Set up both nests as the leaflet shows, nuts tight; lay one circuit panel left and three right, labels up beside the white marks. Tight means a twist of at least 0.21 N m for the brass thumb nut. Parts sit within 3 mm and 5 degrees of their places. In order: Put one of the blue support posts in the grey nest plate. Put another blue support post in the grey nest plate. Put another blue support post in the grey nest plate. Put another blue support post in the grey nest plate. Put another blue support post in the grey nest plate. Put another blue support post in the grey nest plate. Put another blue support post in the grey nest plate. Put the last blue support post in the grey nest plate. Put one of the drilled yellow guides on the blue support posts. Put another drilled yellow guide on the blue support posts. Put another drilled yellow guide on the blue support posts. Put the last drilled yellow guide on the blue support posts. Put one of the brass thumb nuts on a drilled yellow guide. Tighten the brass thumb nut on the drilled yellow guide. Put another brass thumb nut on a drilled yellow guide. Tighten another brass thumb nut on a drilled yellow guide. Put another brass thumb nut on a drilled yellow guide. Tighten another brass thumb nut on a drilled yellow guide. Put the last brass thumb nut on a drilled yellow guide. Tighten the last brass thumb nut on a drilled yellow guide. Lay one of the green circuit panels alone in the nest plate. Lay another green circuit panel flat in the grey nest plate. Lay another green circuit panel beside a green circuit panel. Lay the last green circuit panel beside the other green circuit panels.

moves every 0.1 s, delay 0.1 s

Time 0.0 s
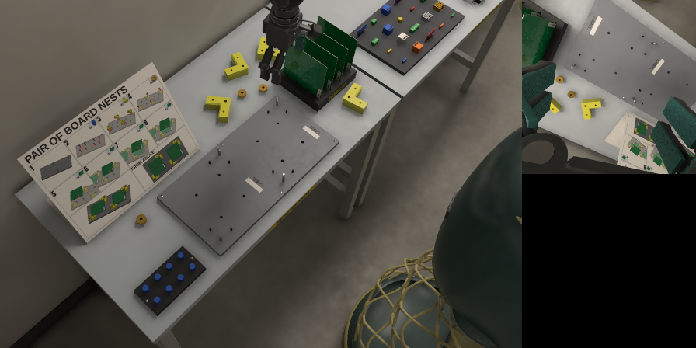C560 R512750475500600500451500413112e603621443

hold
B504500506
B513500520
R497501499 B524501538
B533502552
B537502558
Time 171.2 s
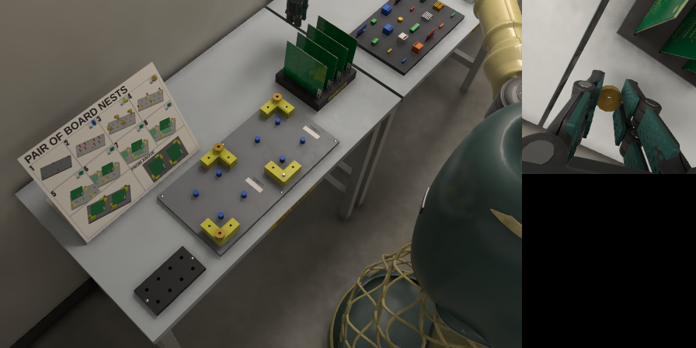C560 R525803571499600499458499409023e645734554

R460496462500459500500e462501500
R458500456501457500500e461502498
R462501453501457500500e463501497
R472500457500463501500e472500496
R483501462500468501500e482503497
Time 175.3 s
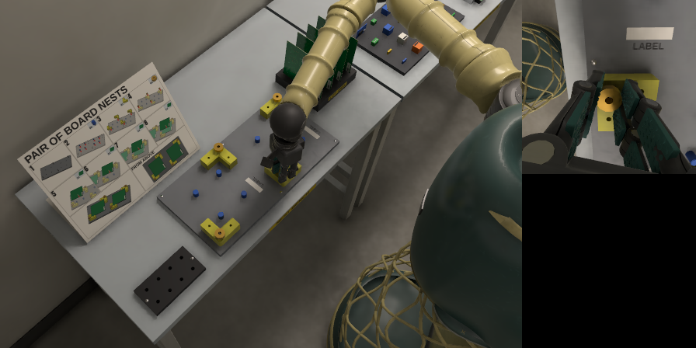C560 R515817437501600499451501587023e577738538

R499500499500543500500
R499499499500549500500e501507500
R499499500500551500500
R499499500500551500500e502507501
R499499500500551500500e502507501
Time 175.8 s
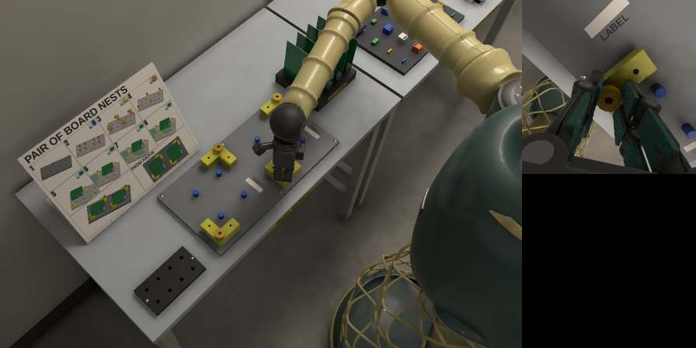C560 R515818437501600499526500596023e577742538

R499499500500551500500e502509500
R499499500500550500500
R499499500500547500500e501504500
R499499500500539500500e501506500
R499499500500523500500
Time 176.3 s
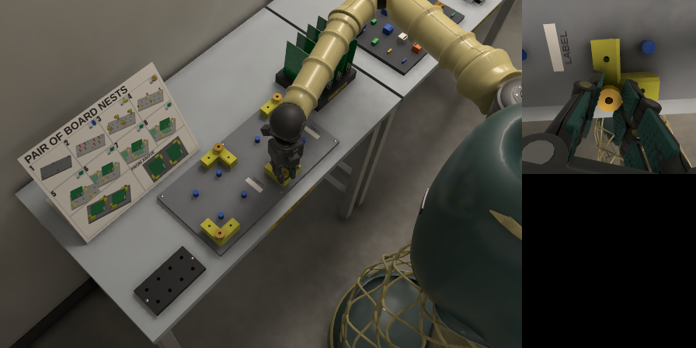C560 R515818437501600499593499538023e578745539

hold
hold
R499499500500501500514
R499499500500501500510
hold
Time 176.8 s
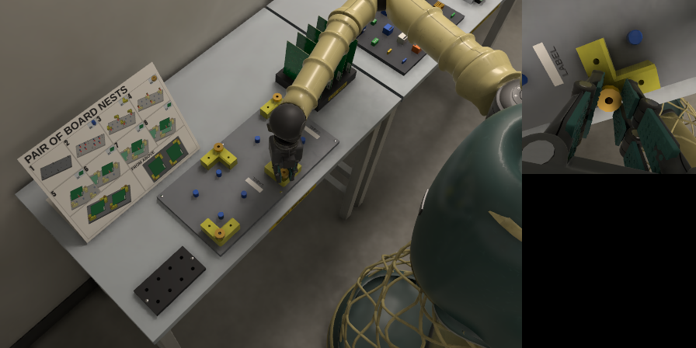C560 R515818437501600499598499518026e578746539

hold
hold
R503500500
R508499501
R507499507
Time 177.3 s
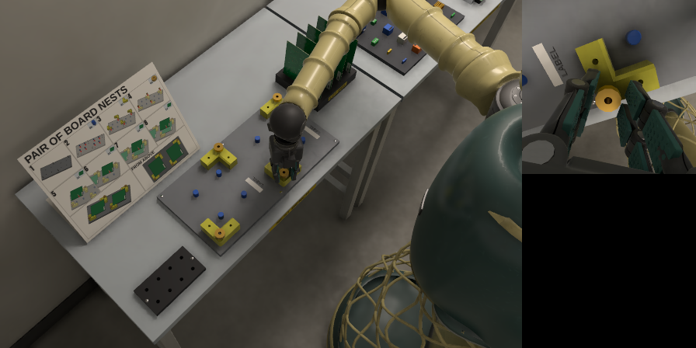C560 R516817437501600499598499518033e579746539

R501499515e513501506
R495499516501499500500
R488500508
R490500489
R498500467e473504485
